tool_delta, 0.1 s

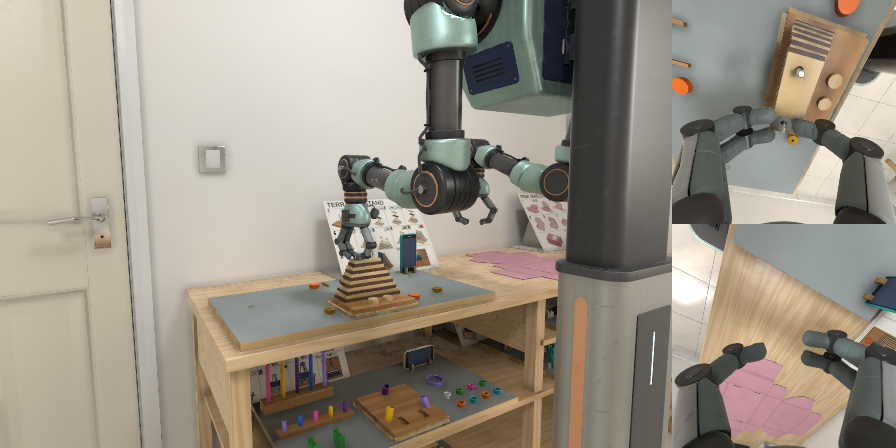R 436 135 1245, 0 100 0, -84 0 54, 35, tips 0 -26 130, 12 26 131, -12 25 131. L 49 196 1005, 0 100 0, 64 0 -77, 16, tips 0 17 129, 12 -16 130, -12 -16 130. Base. Camera 326, 0 10 99, 100 2 0

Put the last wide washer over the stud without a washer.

R500500500500500500501t500500500i500499500m500500500 L497498491500500499501t500500500i500500500m500499500 B500500500
